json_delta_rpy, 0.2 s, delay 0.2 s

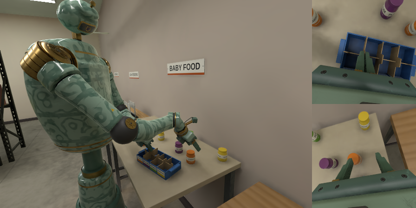R 547 1 987, 52 25 -82, 42 -91 -1, 64. L 309 97 931, 35 31 -88, 66 -75 0, 2. Base. Camera 346 -719 1388, 2 98 -21, 100 -3 -5

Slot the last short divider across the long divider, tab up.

{"left": {"position": {"x": -0.2, "y": 0.3, "z": -4.4}, "grip": 0.00}}
